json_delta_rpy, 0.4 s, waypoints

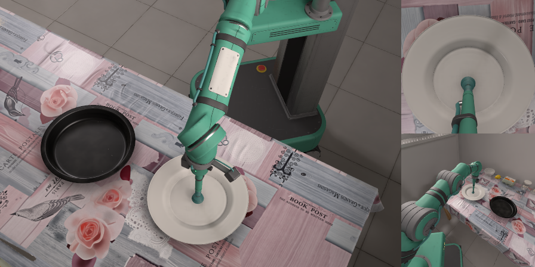R 456 647 772, 0 0 -100, 66 75 0, 0. Camera 626 1182 1908, -17 -54 -83, -97 25 3

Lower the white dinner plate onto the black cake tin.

{"arm": {"position": {"x": 28.9, "y": -26.0, "z": 62.3}, "rotation": {"roll": 0.1, "pitch": 0.0, "yaw": 0.0}}}
